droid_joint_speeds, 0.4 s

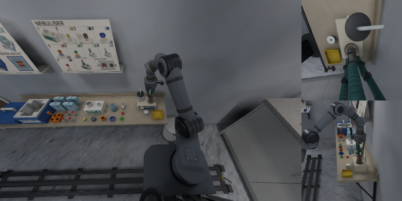R joints 7 -31 43 88 -15 57 -119, 601 149 152, 0 0 -100, 79 61 0, 28. Torso joints 814. Camera 15 167 841, 61 -2 -79, -3 -100 0

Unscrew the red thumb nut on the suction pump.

[0.12, -0.16, 0.03, -0.07, -0.02, 0.04, -1.97, 0.84, 0.000]
